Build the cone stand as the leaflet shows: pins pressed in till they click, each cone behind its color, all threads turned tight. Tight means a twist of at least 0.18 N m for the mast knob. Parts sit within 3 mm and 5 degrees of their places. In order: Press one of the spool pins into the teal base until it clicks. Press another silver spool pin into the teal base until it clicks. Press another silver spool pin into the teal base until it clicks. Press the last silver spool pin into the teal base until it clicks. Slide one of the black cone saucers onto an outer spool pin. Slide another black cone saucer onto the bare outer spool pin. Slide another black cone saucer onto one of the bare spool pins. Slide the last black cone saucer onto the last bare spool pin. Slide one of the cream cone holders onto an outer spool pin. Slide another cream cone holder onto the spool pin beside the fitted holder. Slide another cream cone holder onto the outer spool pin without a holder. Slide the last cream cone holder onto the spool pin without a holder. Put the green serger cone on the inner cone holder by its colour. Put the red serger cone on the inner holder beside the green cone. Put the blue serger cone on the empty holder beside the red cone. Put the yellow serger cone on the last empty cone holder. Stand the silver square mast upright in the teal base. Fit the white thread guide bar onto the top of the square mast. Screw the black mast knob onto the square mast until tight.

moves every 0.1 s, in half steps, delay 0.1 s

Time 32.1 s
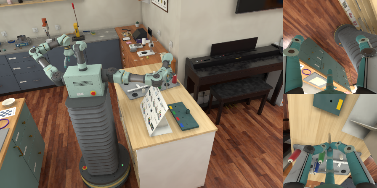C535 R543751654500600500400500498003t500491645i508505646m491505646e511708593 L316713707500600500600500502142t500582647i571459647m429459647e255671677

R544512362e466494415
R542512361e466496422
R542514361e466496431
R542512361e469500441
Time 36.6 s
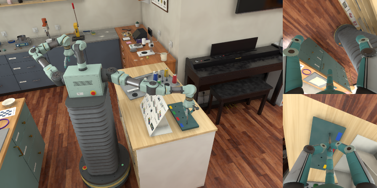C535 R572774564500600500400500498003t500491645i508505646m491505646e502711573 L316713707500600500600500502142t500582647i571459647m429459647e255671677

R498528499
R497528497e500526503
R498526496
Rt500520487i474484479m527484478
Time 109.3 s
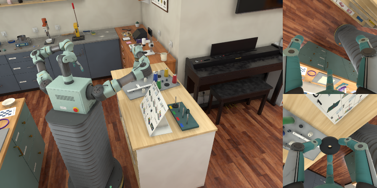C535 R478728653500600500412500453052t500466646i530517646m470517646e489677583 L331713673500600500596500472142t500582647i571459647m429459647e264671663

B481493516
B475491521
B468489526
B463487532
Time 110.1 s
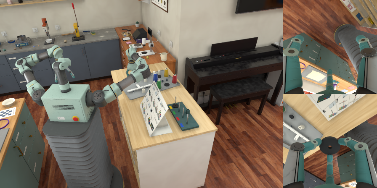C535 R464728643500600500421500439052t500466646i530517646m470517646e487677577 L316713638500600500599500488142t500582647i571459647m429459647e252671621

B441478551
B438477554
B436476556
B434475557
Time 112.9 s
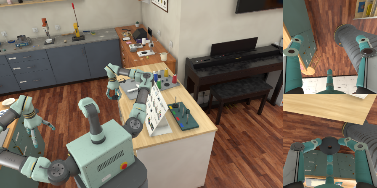C535 R431728576500600500486500401052t500466646i529517646m470517646e495677544 L329713468500600500579500561142t500582647i571459647m429459647e298671408

B476476511
B473472512
B469469514
B466467515
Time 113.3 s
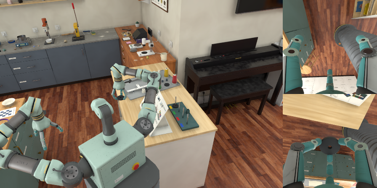C535 R442728574500600500489500401052t500466646i529517646m470517646e505677544 L344713463500600500577500564142t500582647i571459647m429459647e312671402

B463464517
B460461518
B458458519
B456455520
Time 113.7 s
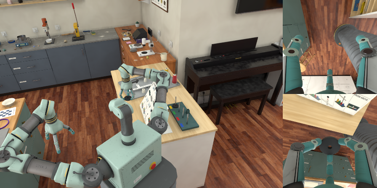C535 R457728571500600500495500400052t500466646i529517646m470517646e521677545 L364713455500600500574500568142t500582647i571459647m429459647e335671393

B453453521
B451452522
B451451522
B450449523
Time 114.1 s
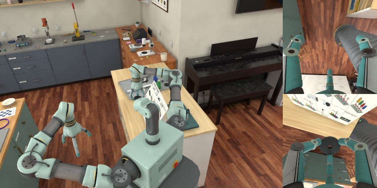C535 R476728569500600500501500400052t500466646i529517646m470517646e541677547 L391713447500600500569500572142t500582647i571459647m429459647e366671384

B448448523
B448448524
B448448524
B448448524
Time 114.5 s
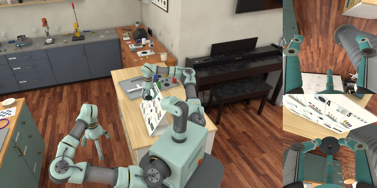C535 R497728568500600500508500400052t500466646i529517646m470517646e563677551 L421713441500600500564500577142t500582647i571459647m429459647e400672376

B448448523
B448448523
B449449523
B451451523
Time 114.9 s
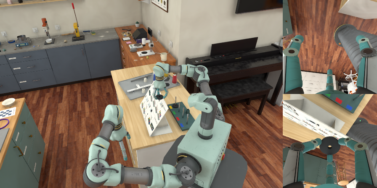C535 R518728569500600500515500401052t500466646i529517646m470517646e585677556 L451713436500600500558500581142t500582647i571459647m429459647e435672370

B452452522
B454454521
B456456520
B458459518
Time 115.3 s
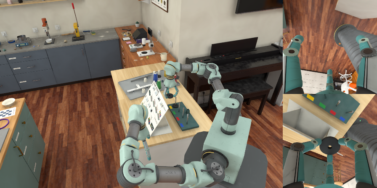C535 R537728571500600500522500402052t500466646i529517646m470517646e605677563 L480713434500600500553500585142t500582647i571459647m429459647e468672367

B461461517
B464464516
B467467516
B470470514
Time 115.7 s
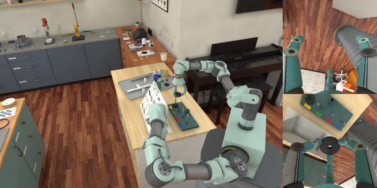C535 R553728574500600500527500404052t500466646i529517646m470517646e621677569 L502713434500600500548500588142t500582647i571459647m429459647e494672366

B473474512
B476477510
B480481509
B484485507
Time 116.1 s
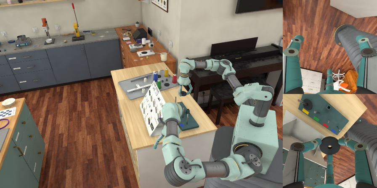C535 R563728576500600500530500405052t500466646i529517646m470517646e632677574 L517713434500600500545500589142t500582647i571459647m429459647e513672366

B488488505
B492492504
B496496502
B497498503
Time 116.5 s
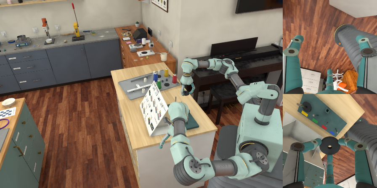C535 R567728577500600499532500405052t500466646i529517646m470517646e637677576 L523713435500600500544500590142t500582647i571459647m429459647e522672366

B495495509
B489490519
B483485529
B478480537
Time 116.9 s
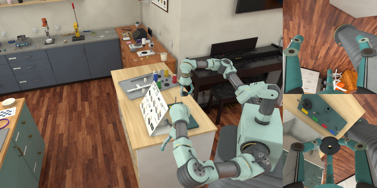C535 R564728574500600500535500406052t500466646i529517646m470517646e636677577 L526714431501600500540500592142t500582647i571459647m429459647e527671364

B473475545
B468471553
B465467560
B462463566
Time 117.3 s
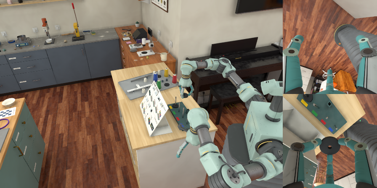C535 R562728568500600500548500412052t500466646i529517646m470517646e633677581 L546713420500600500526500596142t500582647i571459647m429459647e553671355

Rt500510497i489492496m510493497 B459460572
B457458576
B455456578
B454455580
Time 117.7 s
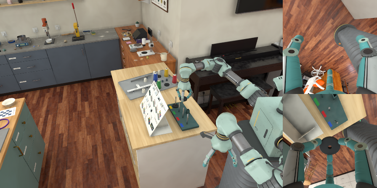C535 R558728556500600500569500427052t500466646i529517646m470517646e623677586 L579713409500600500502500600142t500582647i571459647m429459647e607672347

B454455581
B454455581
B454455580
B456457577
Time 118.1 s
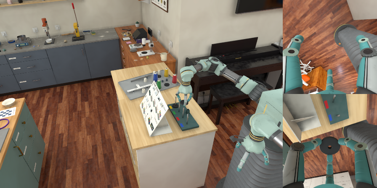C535 R558728543500600500584500446052t500466646i529517646m470517646e613677588 L614713406500600500477500597142t500582647i571459647m429459647e656672353

B458459573
B461462568
B464466562
B468470555
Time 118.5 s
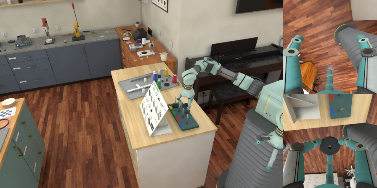C535 R560728535500600500593500463052t500466646i529517646m470517646e606677588 L640713410500600500460500591142t500582647i571459647m429459647e687672363

B472474548
B476478540
B481483531
B487488522
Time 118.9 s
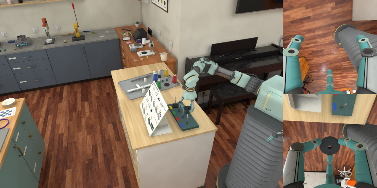C535 R562728528500600500597500477052t500466646i529517646m470517646e599677587 L660713417500600500447500585142t500582647i571459647m429459647e717672379

B493494513
hold
hold
hold
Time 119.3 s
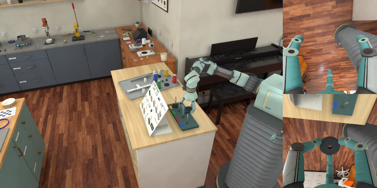C535 R562728527500600500598500479052t500466646i529517646m470517646e598677587 L662713417500600500445500583142t500582647i571459647m429459647e721672382

hold
hold
hold
hold
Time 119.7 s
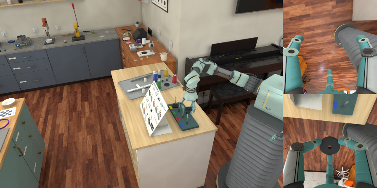C535 R562728526500600500598500479052t500466646i529517646m470517646e598677587 L663713417500600500445500583142t500582647i571459647m429459647e721671382

hold
hold
hold
hold
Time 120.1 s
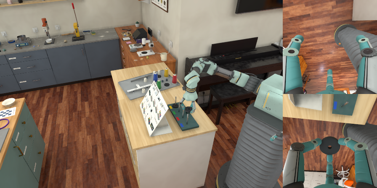C535 R562728526500600500598500479052t500466646i529517646m470517646e598677587 L662713417500600500445500583142t500582647i571459647m429459647e721671382

hold
R505476504i488493496
R505458507
R507442516
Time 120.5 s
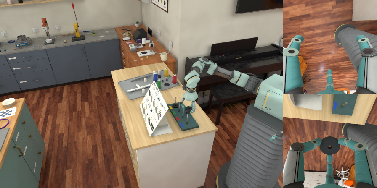C535 R562727527500600500598500479052t500466646i529517646m470517646e598677587 L662713417500600500445500583142t500582647i571459647m429459647e721671382

R510440532500498500500
R517456555500496500500
R523478579
R528504601500494500500
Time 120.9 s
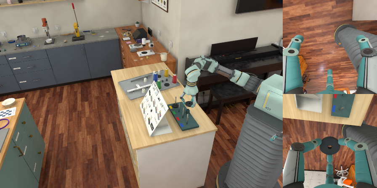C535 R564719532500600500598500480052t500466646i529517646m470517646e601673590 L662713417500600500445500583142t500582647i571459647m429459647e721671382

R531526614500494500500
R532548615502494501500
R530566608502494501500
R527580590
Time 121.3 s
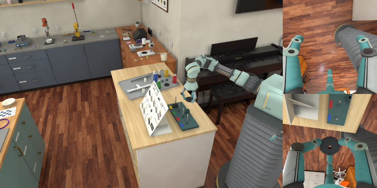C535 R568724550500600500599500483052t500466646i529517646m470517646e607678605 L663713417500600500445500583142t500582647i571459647m429459647e721672382

R521590572501496498500
R518598554
R514602540m511494498
R511606527500498500500
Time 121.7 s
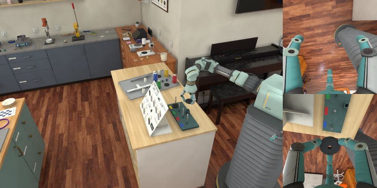C535 R571739561500600500599500485052t500466646i529517646m470517646e613689616 L662713417500600500445500583142t500582647i571459647m429459647e721672382

R509608518
R508608509
R505604504
R504588501
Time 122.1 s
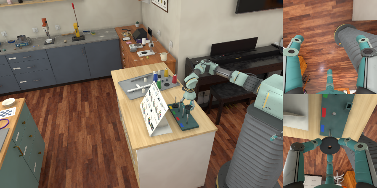C535 R572756564500600500599500486052t500467646i529517646m470517647e615697620 L662713417500600500445500583142t500582647i571459647m429459647e721672382

R504568501
R504540501
R504520501
hold
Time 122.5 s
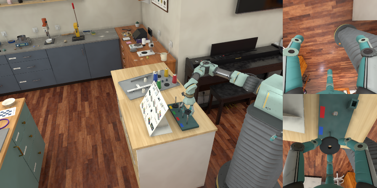C535 R572767564500600500599500486052t500467646i529517646m470517647e615700620 L662713417500600500445500583142t500582647i571459647m429459647e721672382

hold
hold
hold
R503504500
R503512500
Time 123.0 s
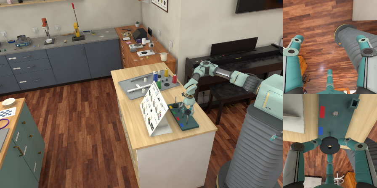C535 R572768565500600500599500486052t500467646i529517646m470517647e615700620 L662713417500600500445500583142t500582647i571459647m429459647e721672382

R503520500
R503528500
R501544498
R501564498
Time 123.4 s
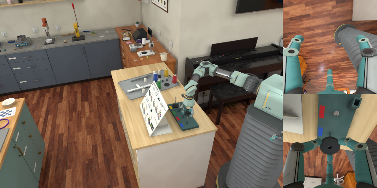C535 R572772565500600500599500486052t500467646i529517646m470517647e615700620 L662713417500600500445500583142t500582647i571459647m429459647e721672382

R501580498
R503588500
R503590500
R503584500
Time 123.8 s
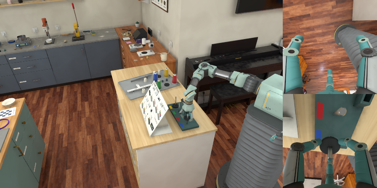C535 R572785564501600500599499486052t500467646i529517646m470517647e613702618 L662713417500600500445500583142t500582647i571459647m429459647e721672382

R503566500
R503546500t500507498i491494497m509495497
R503526500t500502499i497498499m503498499
Rt500499500i501500500m499500500
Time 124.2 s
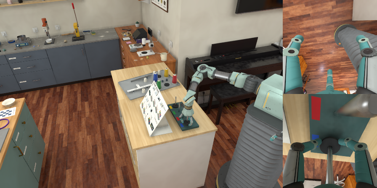C535 R572796564501600500599499486052t500467646i529517646m470518647e610705615 L662713417500600500445500583142t500582647i571459647m429459647e721672382

Rt500498500i502501500m498501500
Rt500497500i502501500m497501500
Rt500496500i503502500m496502500
Rt500492500i507504500m493504499
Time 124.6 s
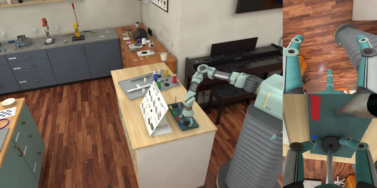C535 R572797564500600500599500486058t500463646i532519646m467519647e610706615 L663713417500600500445500583142t500582647i571459647m429459647e721672382

hold
hold
Rt500498500m499501500
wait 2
R504478501
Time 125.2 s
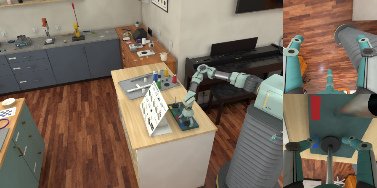C535 R572797564500600500599500486073t500456646i538522646m461522646e610706615 L662713417500600500445500583142t500582647i571459647m429459647e721672382

R504452501
R508416506
R516392516
R527380533
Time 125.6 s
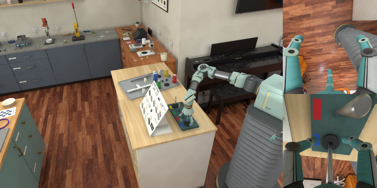C535 R572791565500600500599500486073t500456646i538522646m461523647e612704617 L662713417500600500445500583142t500582647i571459647m429459647e721672382

R540384552
R555402574
R568424590
R577448605e606550569
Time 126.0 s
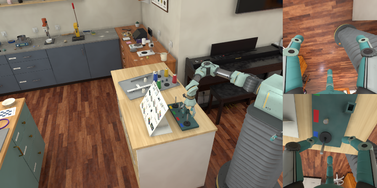C535 R578772573500600500599500486073t500456646i538522646m461523647e626705629 L663713417500600500445500583142t500582647i571459647m429459647e721672382

R580470610
R578494603
R571520593
R555546574
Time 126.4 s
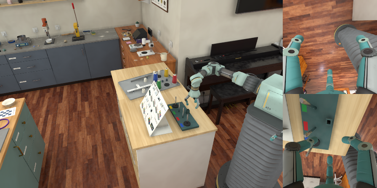C535 R589767589500600499599500486073t500456646i538522646m461523647e640712637 L662713417500600500445500583142t500582647i571459647m429459647e721671382

R541568554
R526572534e536524509
R516564518e519524502
R508542506
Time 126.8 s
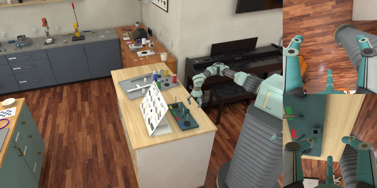C535 R596776599500600500599500486073t500456646i538522646m461523647e652717642 L663713417500600500445500583142t500582647i571459647m429459647e721672381

hold
hold
hold
hold
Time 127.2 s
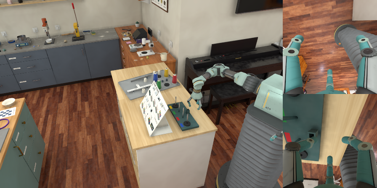C535 R597782600500600500599500486073t500456646i538522646m461523647e653719642 L662713417500600500445500583142t500582647i571459647m429459647e720672382

hold
B498497501
B495491502
B492483503
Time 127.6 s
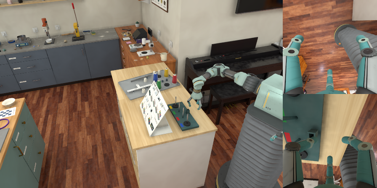C535 R597782600500600500599500486073t500456646i538522646m461523647e653719642 L663713417500600500444500583142t500582647i571459647m429459647e721672382

B489477504
B486471506
B483465507
B480459508
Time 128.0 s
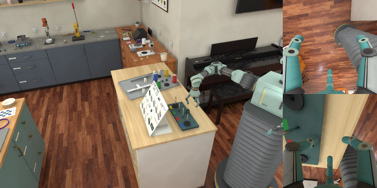C535 R594782610500600500599500487073t500456646i538522646m461523647e650719652 L663713429500600500443500582142t500582647i571459647m429459647e721671392

B477454509
B475449510
B474445511
B472442511
